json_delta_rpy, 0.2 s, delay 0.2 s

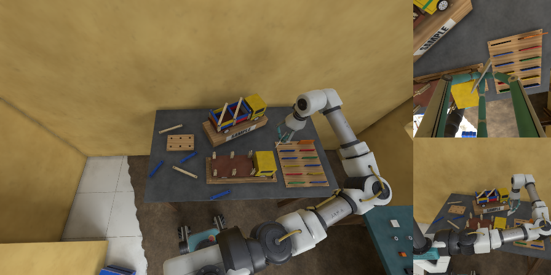R 439 -527 1000, 0 0 -100, -83 -56 0, 1, tips 0 -9 200, 4 3 199, -5 3 198. Base. Camera 103 -29 1812, 48 -12 -87, -26 -97 -1

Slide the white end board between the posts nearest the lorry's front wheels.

{"arm": {"position": {"x": -7.6, "y": 25.4, "z": 3.2}, "rotation": {"roll": 0.2, "pitch": -0.3, "yaw": 7.9}}}
